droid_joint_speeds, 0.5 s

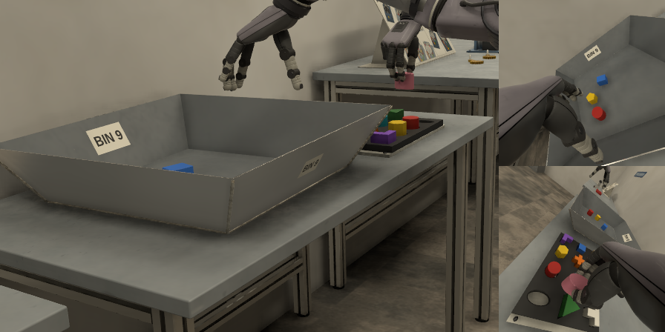R joints 0 26 104 59 -85 -62, 413 -303 866, 0 0 -100, 34 94 0, 22, tips 14 26 124, 22 63 126, 5 64 125, -12 43 56, -28 40 51. L joints 1 27 112 23 -75 10, 487 386 956, 0 0 -100, -100 0 0, 96, tips 15 12 123, 26 -105 124, 5 -106 125, -16 -106 122, -40 -102 103. Torso joints 541. Base. Camera -41 1540 1149, 43 -87 -26, -90 -43 -6

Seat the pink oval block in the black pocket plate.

[-0.13, -0.06, -0.30, 0.01, 0.12, -0.54, 0.92, 0.000, 0.000, 0.000, 0.000, 0.000, 0.000, 0.000, 0.000, 0.000, 0.000, 0.000, 0.000, 0.000, 0.000, 0.000, 0.00, 0.00, 0.00, 0.00, 0.00, 0.00, 0.00, 0.000, 0.000, 0.000, 0.000, 0.000, 0.000, 0.000, 0.000, 0.000, 0.000, 0.000, 0.000, 0.000, 0.000, 0.000, 0.000, 0.000, 0.000, 0.000]
